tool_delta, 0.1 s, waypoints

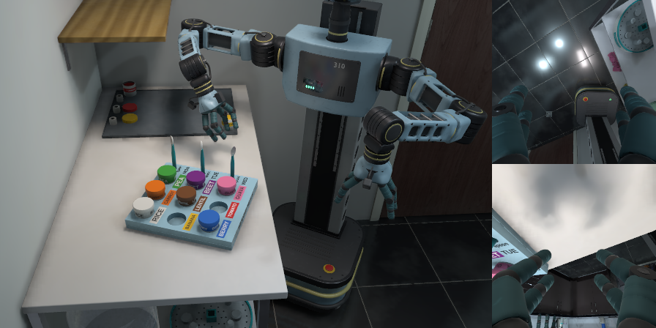R -49 756 1238, 44 86 -25, 50 0 87, 56, tips 19 -36 131, 19 36 132, -19 35 131, -19 -35 131. L 315 727 867, 0 100 0, -91 0 42, 112, tips 19 66 131, 19 -66 131, -19 -66 131, -19 66 131. Base. Camera 1676, 1 58 81, 100 -2 0

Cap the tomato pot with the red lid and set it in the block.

R597516442492514484501t500500500i500501500m500500500r500499500 L500501501500500500500 B500500500
